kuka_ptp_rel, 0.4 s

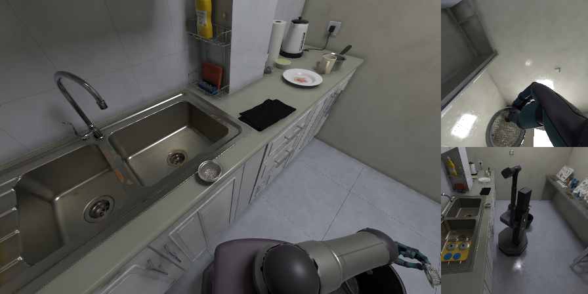R joints 75 109 -3 49 15 -101 -116, 132 -644 551, -55 -55 63, 74 -67 6, 0, tips 13 39 125, 19 49 122, 4 51 122, -10 40 66, -21 39 59. Torso joints 452. Base. Head 2 48. Camera 19 154 1336, 67 2 -74, 4 -100 0

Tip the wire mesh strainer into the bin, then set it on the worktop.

PTP_REL {A1 0.59, A2 0.79, A3 2.04, A4 -1.78, A5 -0.66, A6 -1.15, A7 6.71}
